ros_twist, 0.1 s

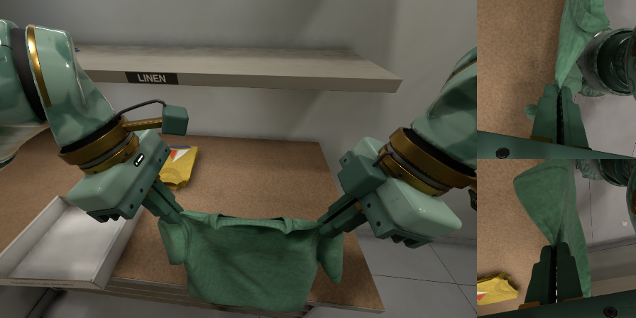R 332 -108 271, 1 34 -94, -100 -1 -1, 4. L 330 124 271, 3 -33 -94, -100 0 -3, 3. Base. Head 6 40. Camera 178 8 516, 76 7 -65, 10 -100 0

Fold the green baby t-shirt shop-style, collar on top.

right_twist: {linear: {x: 0.101, y: 0.000, z: -0.082}, angular: {x: -0.09, y: -0.10, z: -0.08}}
right_gripper: {position: 0.003}
left_twist: {linear: {x: 0.100, y: 0.001, z: -0.076}, angular: {x: 0.09, y: -0.06, z: -0.01}}
left_gripper: {position: 0.003}
cmd_vel: {linear: {x: 0.000, y: 0.000}, angular: {z: 0.00}}
head: {pan: 0.00, tilt: 0.00}
